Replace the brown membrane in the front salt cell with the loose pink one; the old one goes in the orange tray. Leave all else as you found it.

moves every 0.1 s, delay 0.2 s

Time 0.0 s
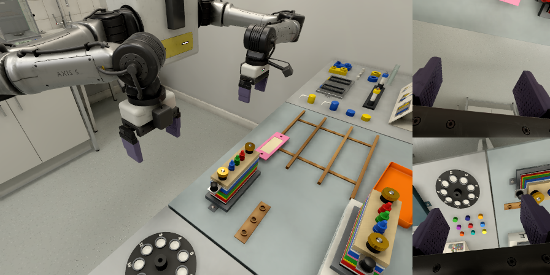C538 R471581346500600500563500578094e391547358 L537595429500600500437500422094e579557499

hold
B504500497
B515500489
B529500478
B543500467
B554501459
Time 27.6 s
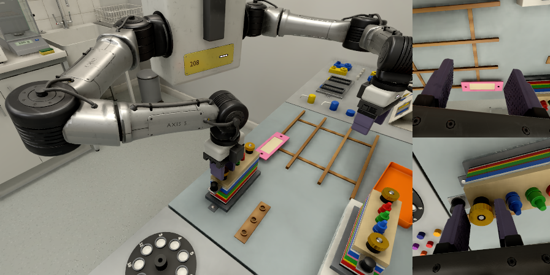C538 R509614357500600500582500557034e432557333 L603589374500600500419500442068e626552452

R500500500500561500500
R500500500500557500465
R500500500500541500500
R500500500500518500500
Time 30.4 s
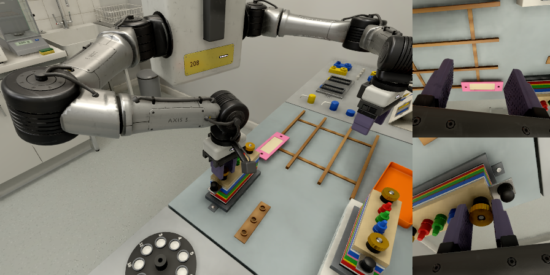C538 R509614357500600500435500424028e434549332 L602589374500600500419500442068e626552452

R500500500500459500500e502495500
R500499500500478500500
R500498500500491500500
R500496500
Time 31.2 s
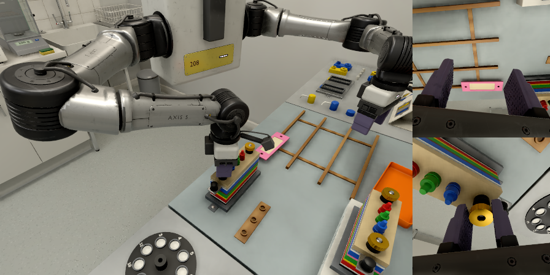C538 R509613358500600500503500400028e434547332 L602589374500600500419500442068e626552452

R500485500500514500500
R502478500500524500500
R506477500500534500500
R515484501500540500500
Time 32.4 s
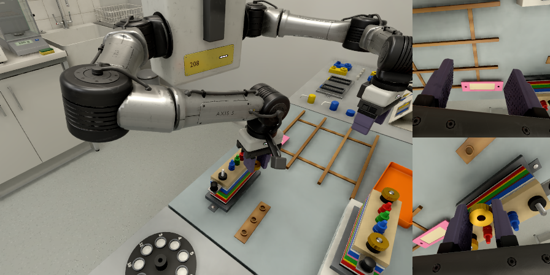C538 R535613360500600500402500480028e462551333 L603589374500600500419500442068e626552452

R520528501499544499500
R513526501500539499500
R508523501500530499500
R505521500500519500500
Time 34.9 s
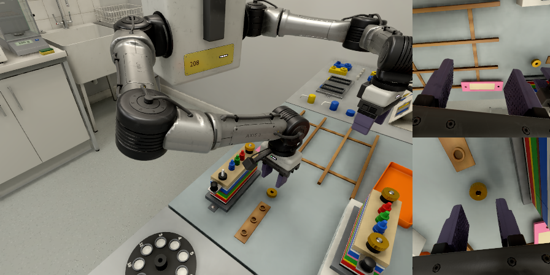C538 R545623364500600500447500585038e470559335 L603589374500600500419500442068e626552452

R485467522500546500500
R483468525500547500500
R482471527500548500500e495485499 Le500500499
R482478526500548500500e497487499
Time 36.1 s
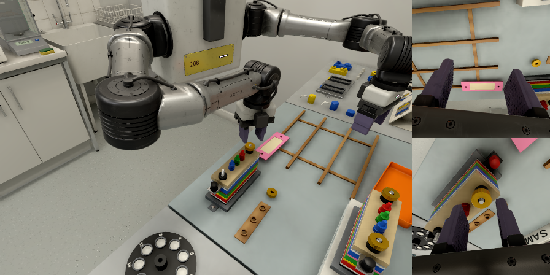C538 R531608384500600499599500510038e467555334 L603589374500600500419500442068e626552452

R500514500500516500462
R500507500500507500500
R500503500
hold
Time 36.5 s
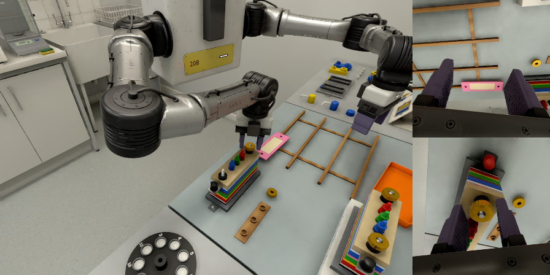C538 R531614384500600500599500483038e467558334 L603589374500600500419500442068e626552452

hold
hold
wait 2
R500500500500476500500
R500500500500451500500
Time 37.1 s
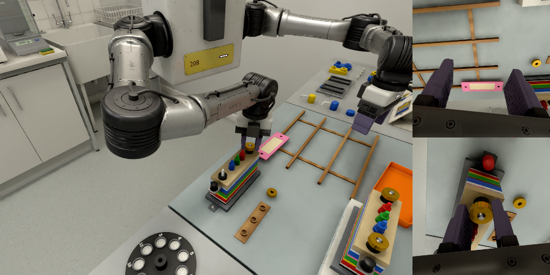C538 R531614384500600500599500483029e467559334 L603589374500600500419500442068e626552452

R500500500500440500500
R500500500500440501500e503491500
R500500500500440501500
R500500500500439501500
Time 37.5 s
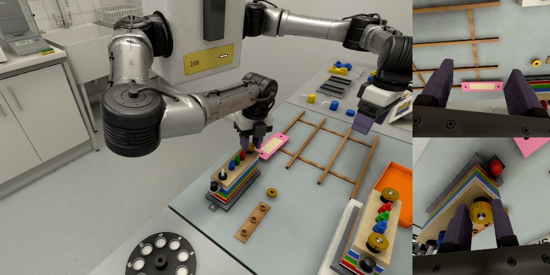C538 R531614384500600500588500548029e467556334 L603589374500600500419500442068e626552452

R500500500500440501500e503489500
R500500500500440501500
R500500500500439500500
R500500500500439500500
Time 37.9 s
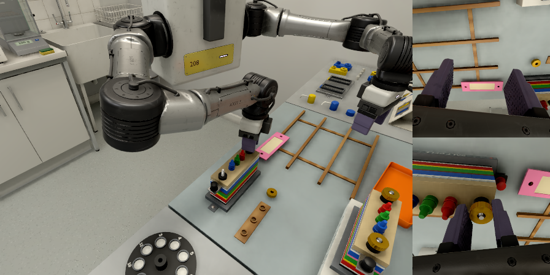C538 R531614384500600500520500598029e468552334 L603589374500600500419500442068e626552452

R500500500500440500500
R500500500500440500500e504492501
R500500500500440500500
R500500500500440500500
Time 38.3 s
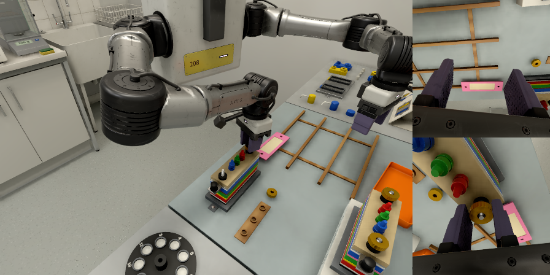C538 R531614384500600500437500578029e468550334 L603589374500600500419500442068e626552452

R500500500499440500500
R500500500499440500500e503492501
R500500500500440500500
R500500500500440501500
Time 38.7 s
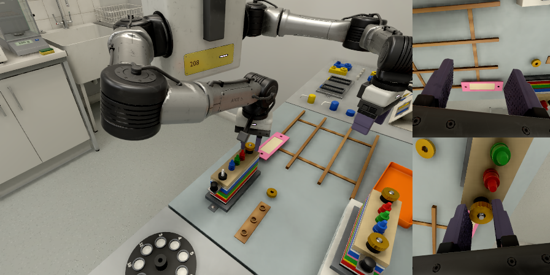C538 R531614384500600500400500502029e469547334 L603589374500600500419500442068e626552452

R499500500500440501500e501493500
R499500500500439501500
R499500500500439501500
R499500500500440501500e504493502
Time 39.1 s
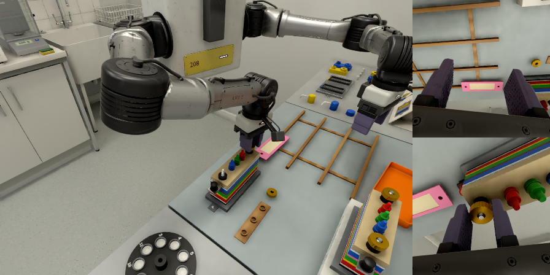C538 R531614384500600500434500424029e469545334 L603588374500600500419500442068e626552452

R499500500500440500500
R499500500499443500510
R499500500499460500506
R499500500500482501500
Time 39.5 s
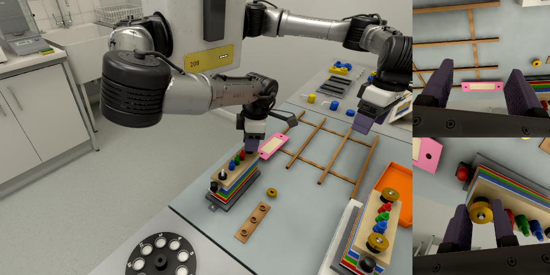C538 R531614384500600500506500400029e470543335 L603589374500600500419500442068e626552452

R499500500500516501500
R500500500499545500500e501501500
R501500500499559499500
R500500500500562499500
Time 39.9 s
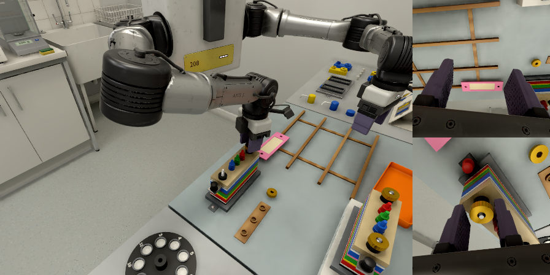C538 R530614384500600500522500402035e470543335 L602589374500600500419500442068e626552452

R500500500500562500500e497505498
R500500500500562500500
R501500500500561500500
R500501500500562500500e498505499
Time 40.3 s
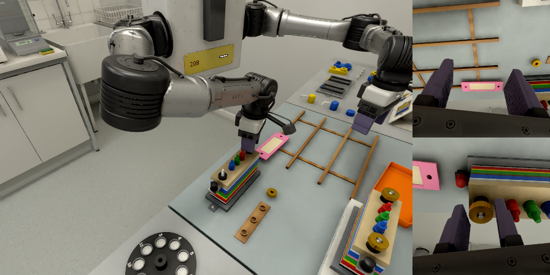C538 R530614384500600500447500415035e469545334 L602589374500600500419500442068e626552452

R500500500500562500500
R500500500499562500500
R500500500499562500500
R500500500500562499500e498506499
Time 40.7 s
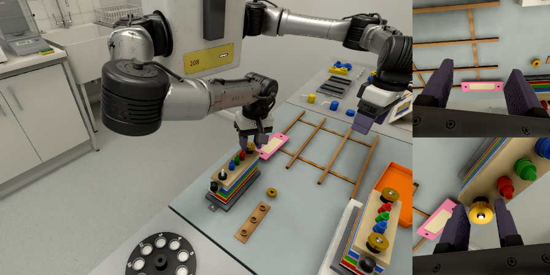C538 R531614384500600500401500489035e469547334 L602589374500600500419500442068e626551452

R500500500500562499500
R500500500500561500500
R500500500500561500500e499506500
R500500500500562500500
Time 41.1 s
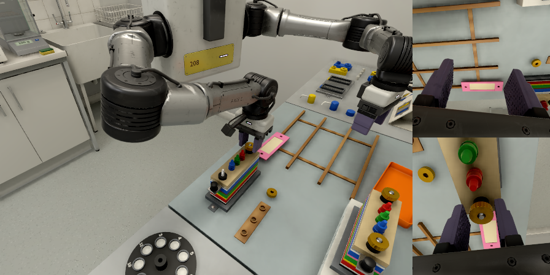C538 R531614384500600500430500571035e468550334 L603589374500600500419500442068e626552452

R500500500500562500500e499506500
R500501500500562500500
R500500500500562499500
R500500500500562499500e498505500
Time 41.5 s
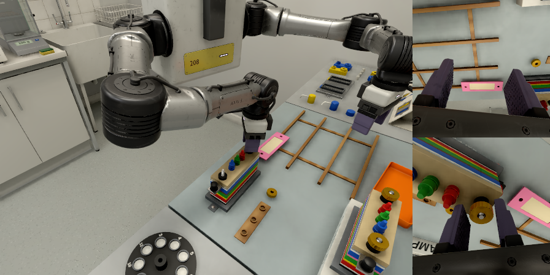C538 R531614384500600500512500599035e468553334 L603589374500600500419500442068e626551452

R499500500500561500500
R500500500500561500500
R500500500500562500500
R500501500500559500465
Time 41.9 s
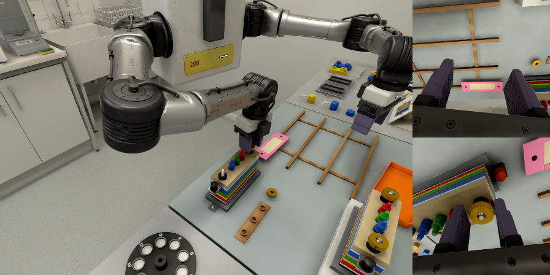C538 R531614384500600500585500552035e467556334 L603589374500600500419500442068e626552452

R500500500500542500500e500505501
R500500500500519500500
R500500500499484500500
R500500500500455500500
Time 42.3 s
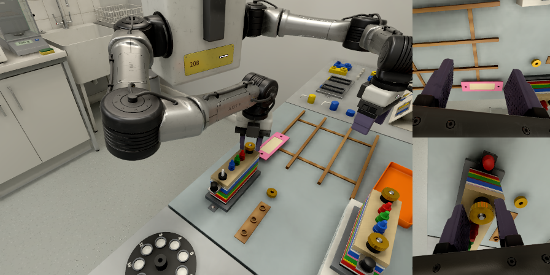C538 R531614384500600500597500476034e466559334 L603589374500600500419500442068e626552452

R500500500500441500500e501490499
R500500500500438500500
R500500500500438501500
R500500500500438501500
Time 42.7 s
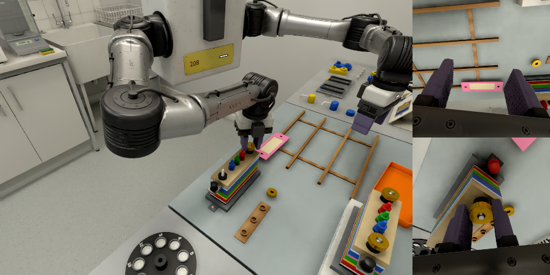C538 R531614384500600500597500525028e467557334 L602589374500600500419500442068e626552452

R500500500500438501500e503490500
R500500500500438500500
R500500500500438500500
R500500500500438500500
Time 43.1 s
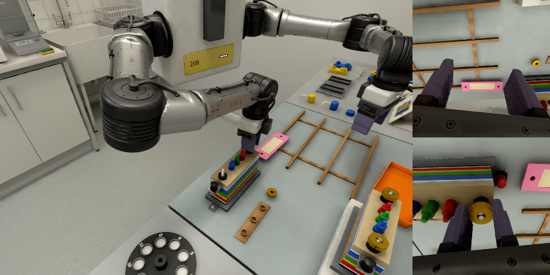C538 R531614384500600500540500591028e467554334 L603589374500600500419500442068e626552452

R500500500500438500500e502490500
R500500500500438501500
R500500500500439501500
R500500500500438500500
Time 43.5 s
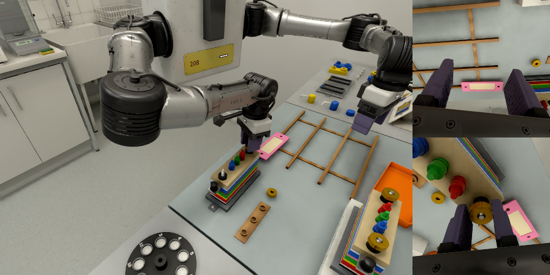C538 R531614384500600500453500588028e468551334 L603589374500600500419500442068e626552452

R500500500500438500500e501491500
R500500500500438501500
R500500500500438501500
R500500500500438501500
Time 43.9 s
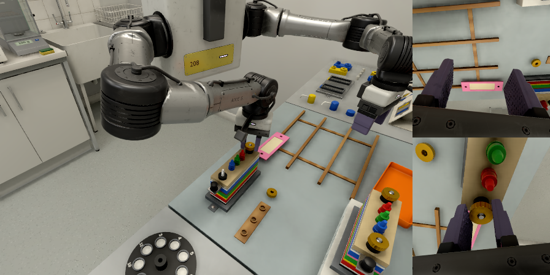C538 R531614384500600500402500519028e469548334 L603589374500600500419500442068e626552452

R500500500500438501500
R500500500500438501500e503493501
R500500500500438500500
R500500500500438500500
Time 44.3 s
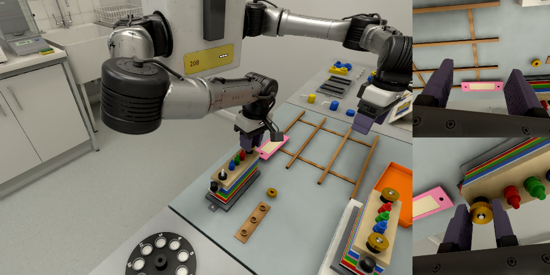C538 R531614384500600500432500426028e470545334 L603589374500600500419500442068e626552452

R500500500500438500500e502493501
R500500500500442500510
R500500500500458500507
R499500500500477500500
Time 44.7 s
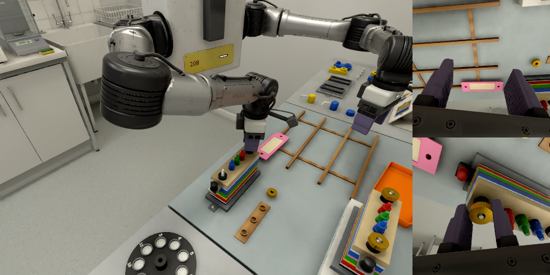C538 R531614384500600500504500400028e470543335 L603589374500600500419500442068e626552452

R500500500500491500500
hold
hold
hold
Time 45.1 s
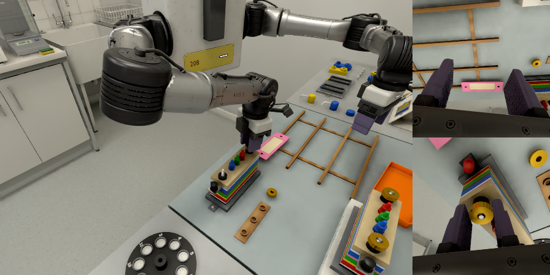C538 R531614384500600500545500410035e470542335 L603589374500600500419500442068e626552452

R500500500
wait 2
R500500500500525500500
R500500500500549500500e500502500
R500500500500560500500
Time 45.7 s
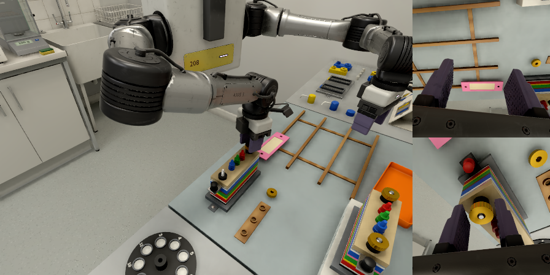C538 R531614384500600500532500405035e470542335 L603589374500600500419500442068e626552452

R500500500500561500500
R500500500500562500500
R500500500499562500500e499503499
R500501500499562500500
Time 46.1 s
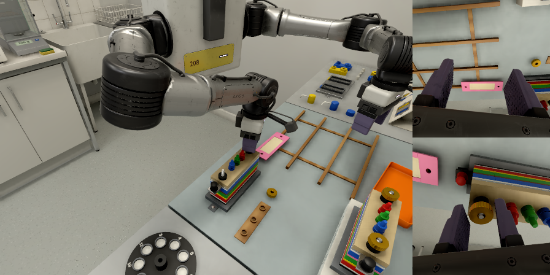C538 R531614384500600500457500410035e470544334 L603589374500600500419500442068e626551452

R500501500500562500500
R500500500500561499500
R500500500500561499500e497504499
R500500500500561500500
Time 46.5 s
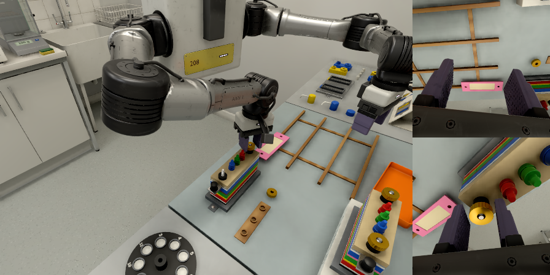C538 R531614384500600500403500477035e469546334 L603589374500600500419500442068e626551452

R500500500500562500500
R500500500500562500500
R499501500500561500500e499505500
R500500500500561500500
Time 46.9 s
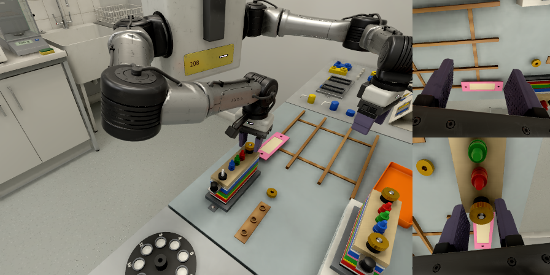C538 R531614384500600500429500570035e468550334 L603589374500600500419500442068e626552452

R500500500500562500500
R500500500500562500500
R500500500500562500500e499505500
R500500500499561499500
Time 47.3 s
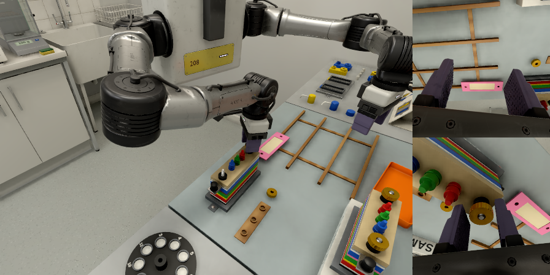C538 R531614384500600500499500600035e468552334 L603589374500600500419500442068e626551452

R500500500499561499500
R500500500500562500500
R500501500501562500500e498507500
R500501500500561499500
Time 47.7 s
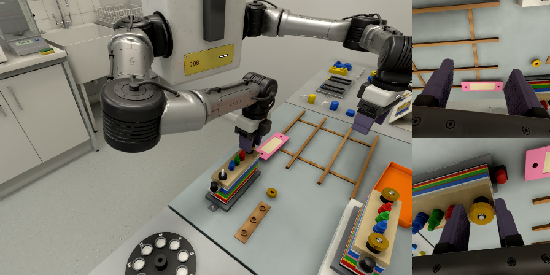C538 R531614384500600499584500554035e467556334 L603589374500600500419500442068e626552452

R500500500500558500465
R500500500500542500500
R500500500
R500500500500484500500
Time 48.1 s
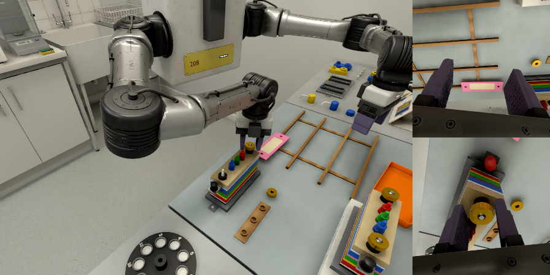C538 R531614384500600500599500483035e466558334 L603589374500600500419500442068e626552452

R500500500500455500500e501491499
R500500500500441500500
R500500500500438500500
R500500500500438500500
